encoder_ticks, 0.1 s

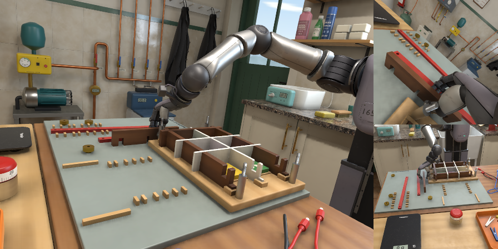R joints 116 40 35 76 80 69 -51, 590 -364 45, 20 1 -98, 1 -100 0, 23, tips 13 21 104, 18 57 105, 4 57 106, -10 58 103. Torso joints 755. Base. Camera 917 269 261, -54 -80 -25, -84 53 12
3364,2501,2446,2914,2963,2838,1472,23,13,21,104,18,57,105,4,57,106,-10,58,103,755,0,0,2048

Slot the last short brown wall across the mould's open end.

3364,2501,2446,2915,2963,2838,1473,21,13,26,104,18,53,105,4,57,106,-10,54,103,755,0,0,2048
